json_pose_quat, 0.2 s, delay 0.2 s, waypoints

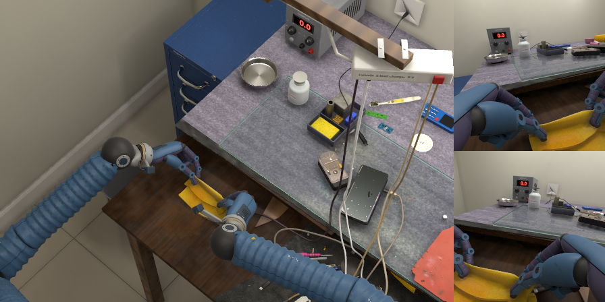R 655 335 20, 19 62 -76, 98 -14 14, 0, tips 16 25 145, 15 44 143, 6 37 68, -9 36 57. L 656 451 19, 15 -63 -76, -99 -7 -13, 0, tips 17 -33 145, 16 -51 141, 7 -37 67, -9 -35 58. Camera -44 -324 1731, 40 37 -84, 65 -76 -2
{"right": {"position": [0.655, 0.335, 0.020], "rotation": [0.175, -0.692, -0.633, -0.298], "gripper": 0.000, "thumb": [0.016, 0.025, 0.145], "index": [0.015, 0.044, 0.143], "middle": [0.006, 0.037, 0.068], "ring": [-0.009, 0.036, 0.057]}, "left": {"position": [0.656, 0.451, 0.019], "rotation": [0.186, 0.669, -0.658, 0.292], "gripper": 0.000, "thumb": [0.017, -0.033, 0.145], "index": [0.016, -0.051, 0.141], "middle": [0.007, -0.037, 0.067], "ring": [-0.009, -0.035, 0.058]}}

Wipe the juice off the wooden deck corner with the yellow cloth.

{"right": {"position": [0.657, 0.335, 0.036], "rotation": [0.175, -0.692, -0.633, -0.299], "gripper": 0.001, "thumb": [0.016, 0.046, 0.144], "index": [0.019, 0.024, 0.132], "middle": [0.006, 0.037, 0.066]}, "left": {"position": [0.657, 0.451, 0.037], "rotation": [0.185, 0.669, -0.658, 0.292], "thumb": [0.016, -0.051, 0.143], "index": [0.017, -0.036, 0.134], "middle": [0.007, -0.037, 0.066]}}
